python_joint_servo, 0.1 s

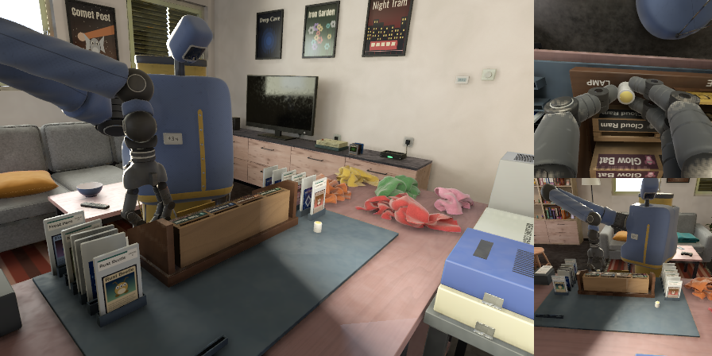R joints 126 42 -116 141 -67 15 72, 502 -171 63, 0 3 -100, -41 91 3, 13, tips 0 -18 176, 15 17 178, -15 18 178. Torso joints 469. Base. Camera 1341 -219 436, -87 40 -28, 41 91 4
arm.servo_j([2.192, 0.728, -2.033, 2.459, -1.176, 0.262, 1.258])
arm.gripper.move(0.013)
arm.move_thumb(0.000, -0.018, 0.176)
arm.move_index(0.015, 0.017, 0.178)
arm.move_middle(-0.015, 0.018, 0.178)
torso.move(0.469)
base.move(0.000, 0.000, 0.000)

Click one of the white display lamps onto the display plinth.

arm.servo_j([2.195, 0.727, -2.031, 2.459, -1.178, 0.264, 1.259])
arm.gripper.move(0.017)
arm.move_thumb(0.000, -0.021, 0.175)
arm.move_index(0.015, 0.020, 0.177)
arm.move_middle(-0.015, 0.021, 0.177)
